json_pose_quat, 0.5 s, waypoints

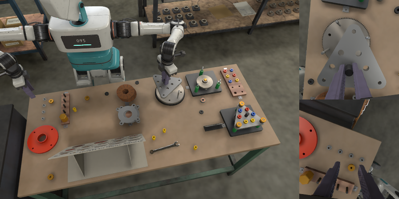R 361 -299 162, 0 0 -100, -94 -34 0, 44. L 336 461 168, 0 -1 -100, 90 43 0, 17. Base. Camera 1089 319 1157, -54 4 -84, 7 100 0
{"right": {"position": [0.361, -0.299, 0.162], "rotation": [0.000, -0.818, 0.576, 0.001], "gripper": 0.044}, "left": {"position": [0.336, 0.461, 0.168], "rotation": [0.003, 0.536, 0.844, -0.002], "gripper": 0.017}, "base": [0.000, 0.000, 0.000]}

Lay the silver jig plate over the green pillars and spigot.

{"left": {"position": [0.285, 0.650, 0.171], "rotation": [0.001, 0.694, 0.720, 0.001], "gripper": 0.000}}
